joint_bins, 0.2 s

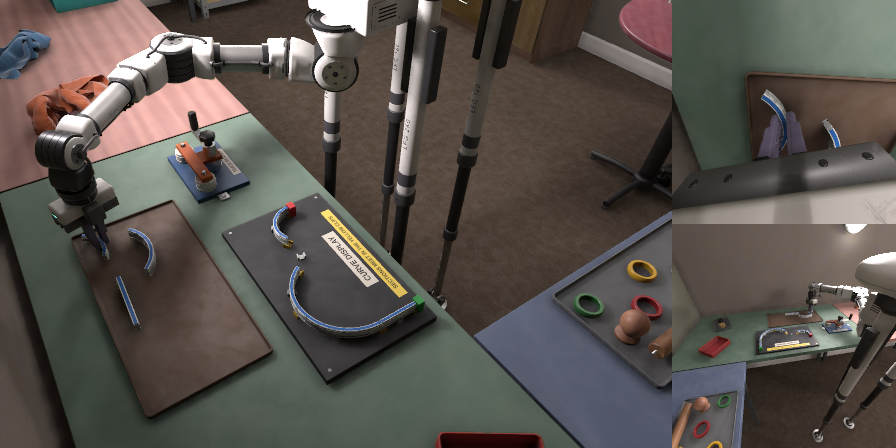R joints 39 95 -93 75 -85 89 -64, 855 -11 26, 0 0 -100, -98 -18 0, 8. Torso joints 610. Base. Camera 971 872 809, -47 -55 -70, -77 64 1

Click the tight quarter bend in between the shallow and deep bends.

128 131 130 128 130 131 128 0 128 128 128 128
